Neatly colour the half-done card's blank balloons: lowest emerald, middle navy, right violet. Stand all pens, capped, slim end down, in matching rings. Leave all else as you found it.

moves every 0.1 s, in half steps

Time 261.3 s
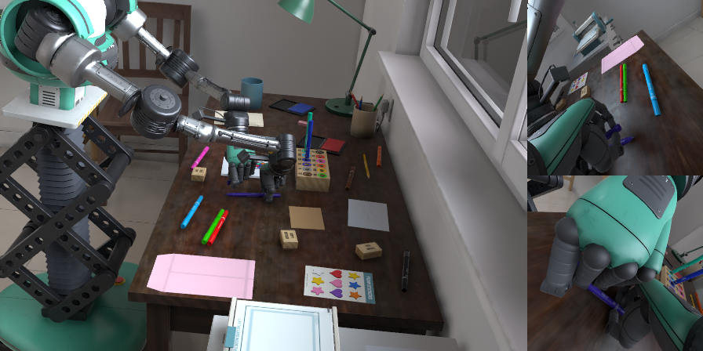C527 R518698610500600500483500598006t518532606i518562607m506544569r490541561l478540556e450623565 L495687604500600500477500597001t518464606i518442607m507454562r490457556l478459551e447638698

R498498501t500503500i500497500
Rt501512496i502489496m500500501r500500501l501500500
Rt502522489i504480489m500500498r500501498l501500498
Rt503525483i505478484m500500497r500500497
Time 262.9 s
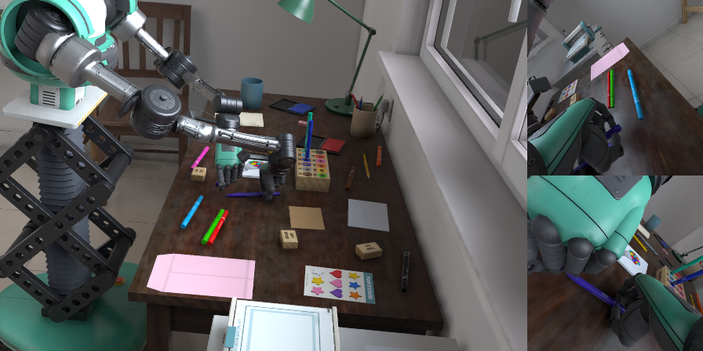C527 R517697610500600500483500598000t518539604i519558607m507545563r490542556l478542551e450623565 L486689604499600500487500599002t517465606i519442607m507454562r490457556l478459551e445639700

L469532495
L480536497
L492534499t500496498
L499524498
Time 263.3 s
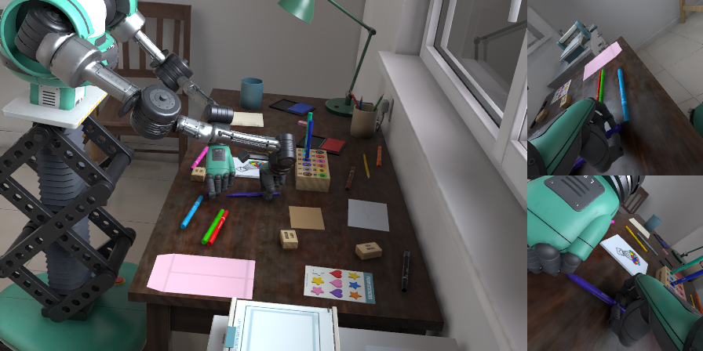C527 R517697610500600500483500598000t518539604i519558607m507545563r490542556l478542551e450623565 L482696603499600500487500599002t517465606i519442607m507454562r490457556l478459551e442642700

L503514500
L500504500
Rt504521486i506477482r499501499
hold
hold
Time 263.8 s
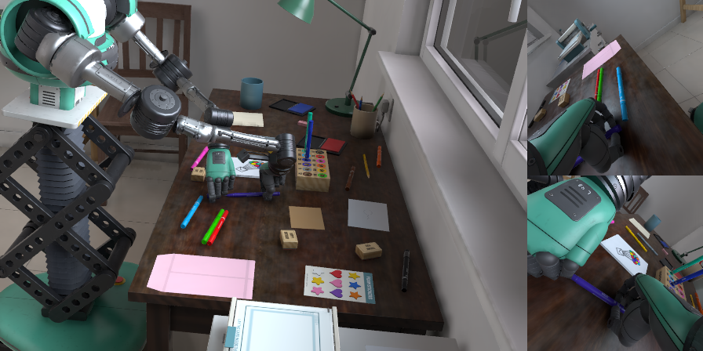C527 R517697610500600500483500598000t518539604i518558606m507545563r489543556l478542551e450623565 L482697603499600500487500599002t517465606i519442606m507454562r490457556l478459551e442642700

hold
L500502500
hold
hold
L500504500
hold
Rt503520487
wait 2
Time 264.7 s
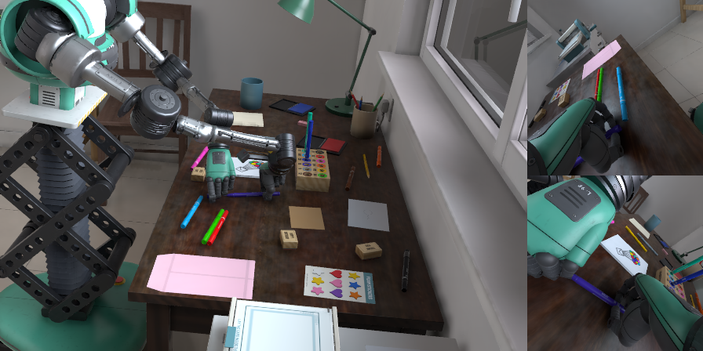C527 R517697610500600500483500598000t518539604i518558606m507545563r489543556l478542551e450623565 L482697603499600500487500599002t517465606i519442606m507454562r490457556l478459551e442642700

L501502504500502500500t502493497i501505498m500501501
L503502508t502491496i501507497
L509500506502502499500
L515500504t502491496
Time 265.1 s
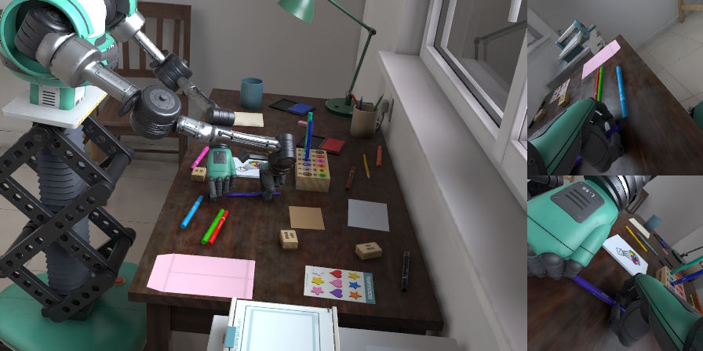C527 R517697610500600500483500598000t518539604i518558606m507545563r489543556l478542551e450623565 L482697604500600500488500599001t517465606i519442606m507455563r490457556l478459551e442642700

L522500504
L526500506
L528500505
L528500505
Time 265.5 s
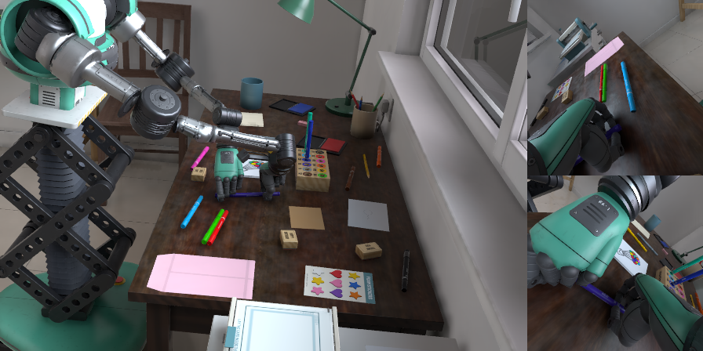C527 R517697610500600500483500598000t518539604i518558606m507545563r489543556l478542551e450623565 L488697605500600500489500599001t518465606i519442606m507455563r490457556l478459551e443641699

L525500504
L522500504
R500500500 L517500503
L513500501
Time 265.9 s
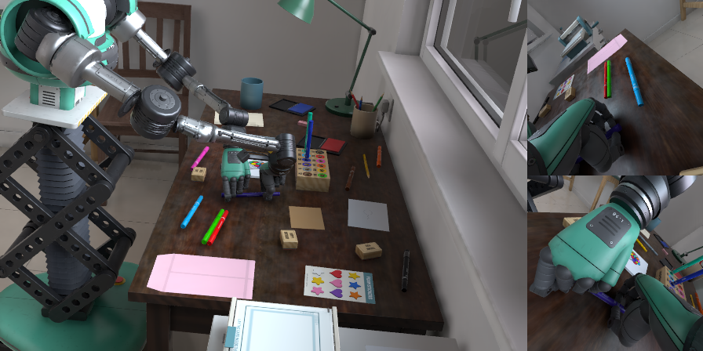C527 R517697610500600500483500598000t518539604i518558606m507545563r489543556l478542551e450623565 L492697605500600500489500599001t518465606i519442606m507455563r490457556l478459551e445640697

hold
hold
hold
L504500502t501484492i503513493r500500501l501500501
Lt502476484i504521486m500500501
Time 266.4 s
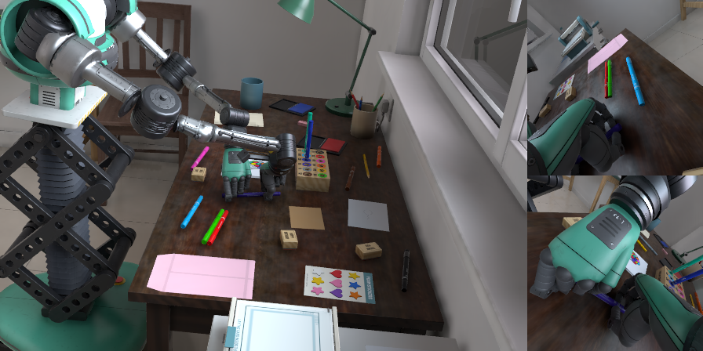C527 R518697610500600500483500598000t517539604i518558606m507545563r489543556l478542551e450623565 L492698605500600500489500599000t519464606i518442606m507455563r490457556l478459551e445640697

L508500504t503474482i506523484
L512500503i506523483m500499500r500500499
Rt504520488i506477481 L515500504l500500499
L515500504m500500499
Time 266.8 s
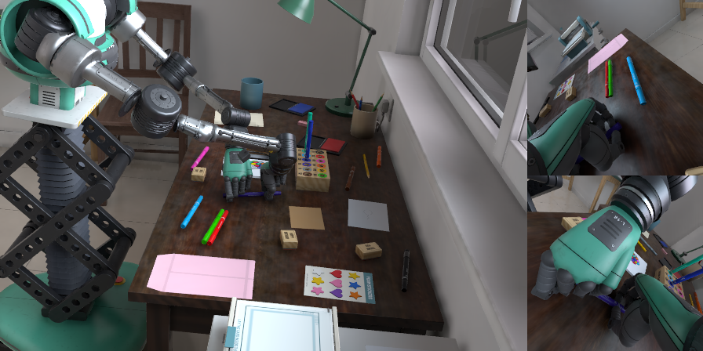C527 R518697610500600500483500599000t517539604i518558606m507545563r489543556l478542551e450623565 L493697605500600500489500599000t520462605i519442606m507455564r490457556l478459552e445640697

L516500506t502476484
L519500506
L520500508
L520500508
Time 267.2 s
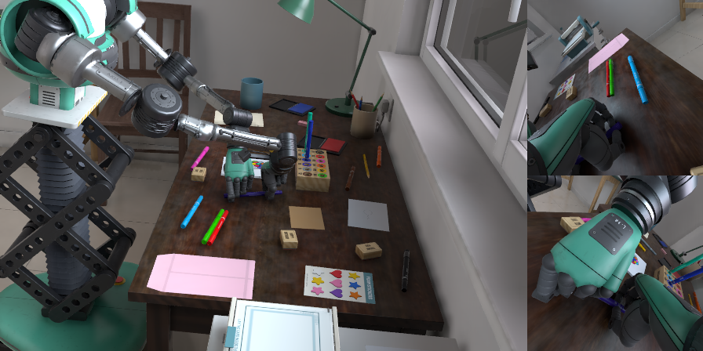C527 R519697610500600501483500599000t516539604i518558606m507545563r489543556l478542551e450622566 L494698605500600500489500599000t521462605i519442606m507455563r490457556l478459551e446639696

L520500508
L520500508t501476482
Rt505521485i505477484
hold
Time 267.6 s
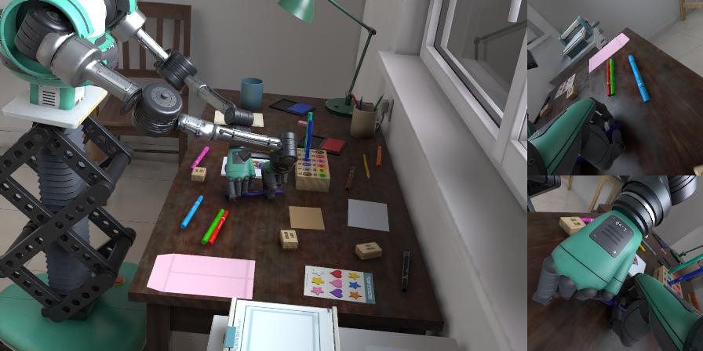C527 R519697610500600501483499599000t515539604i518558607m507545563r489543556l478542551e451622566 L495698605500600500489500599000t521462605i519442606m507455563r490457556l478459551e446639695

hold
L507500507
L497500507
L491500504
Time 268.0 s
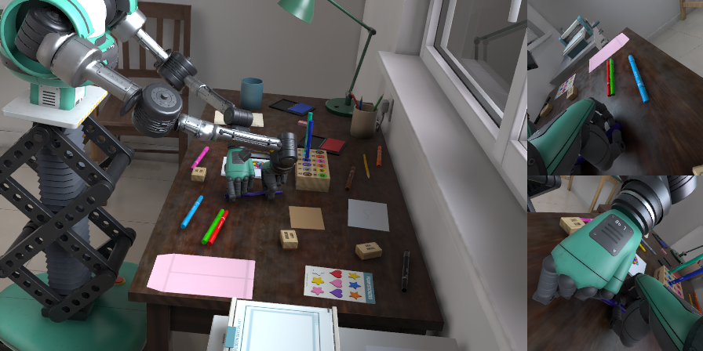C527 R518697610500600500483499599000t515539604i519559607m507545563r489543556l478542551e450623566 L494697605500600500489500599000t521462605i518441606m507455563r490457556l478459551e446639696

Rt504516489i504482488 L487500502t500481488i504519489
R496502498499500498500t501506497i501493497 Lt500493497i501507497
Rt499500500i500500501 Lt501500500i500501500
Rt499499500i500501500 L498502501t502501499i500499499
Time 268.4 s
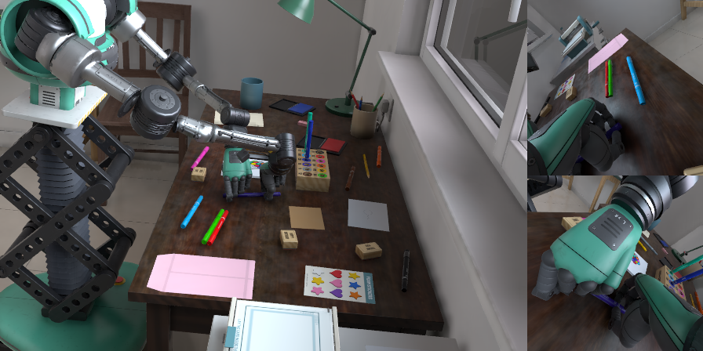C527 R518697610500600500483500599000t516538605i518559608m507545563r489543556l478542551e450623564 L493697605500600500489500599000t520464606i518441607m507455563r490457556l478459551e445640697

Rt499499499i500501499 Lt502501499i500499499
Rt500498500i500502499 Lt501501499i500498500
Rt500494500i500505500m500500502r500499501l500499501 L499500498t500505500i499495500m500500502r500501501l500501501
Rt501489503i499508500m500499506r500499502 Lt498509500i499491501m500501506r500503503l501502503
